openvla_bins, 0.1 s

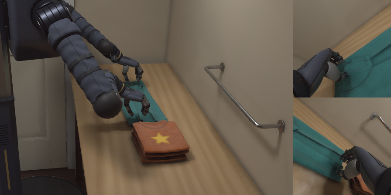R -40 60 1648, 14 86 50, 96 -24 15, 32, tips 15 23 124, 21 70 125, 4 70 125, -13 71 122, -28 73 110. L -65 -87 1923, 13 86 50, -96 23 -16, 32, tips 15 -23 125, 21 -70 125, 4 -71 125, -12 -71 121, -28 -73 109. Camera 864, 7 -89 -46

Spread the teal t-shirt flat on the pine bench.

127 130 125 129 129 130 85 128 128 128 128 128 128 128 128 128 128 128 128 128 128 128 130 130 125 128 130 129 86 128 128 128 128 128 128 128 128 128 128 128 128 128 128 128
